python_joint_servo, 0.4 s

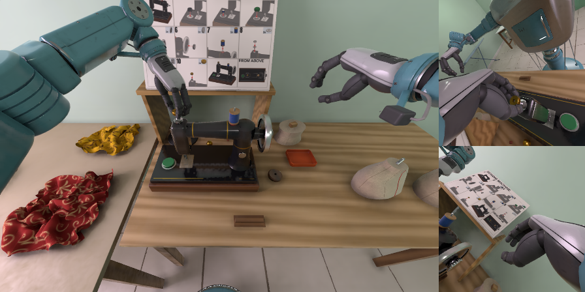R joints 120 77 -90 134 50 -48 58, 532 -236 368, 55 18 -81, 77 25 58, 22, tips 15 28 124, 23 65 126, 7 65 125. L joints 110 15 -86 41 128 -106 -93, 567 122 288, 0 0 -100, 62 79 0, 18, tips 16 -29 124, 24 -63 125, 6 -63 125. Torso joints 225. Base. Head 0 46. Camera 183 0 540, 70 0 -72, 0 -100 0
right.servo_j([2.088, 1.353, -1.573, 2.341, 0.868, -0.836, 1.019])
right.gripper.move(0.022)
right.move_thumb(0.015, 0.028, 0.124)
right.move_index(0.023, 0.065, 0.126)
right.move_middle(0.007, 0.065, 0.125)
left.servo_j([1.926, 0.261, -1.493, 0.716, 2.238, -1.848, -1.618])
left.gripper.move(0.018)
left.move_thumb(0.016, -0.029, 0.124)
left.move_index(0.024, -0.063, 0.125)
left.move_middle(0.006, -0.063, 0.125)
torso.move(0.225)
base.move(0.000, 0.000, 0.000)
head.move(0.001, 0.799)

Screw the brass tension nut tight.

right.servo_j([2.092, 1.353, -1.571, 2.341, 0.874, -0.838, 1.016])
left.servo_j([2.005, 0.620, -1.604, 1.355, 2.152, -1.222, -0.738])
left.gripper.move(0.025)
left.move_thumb(0.016, -0.026, 0.124)
left.move_index(0.024, -0.068, 0.125)
left.move_middle(0.006, -0.068, 0.125)
torso.move(0.224)
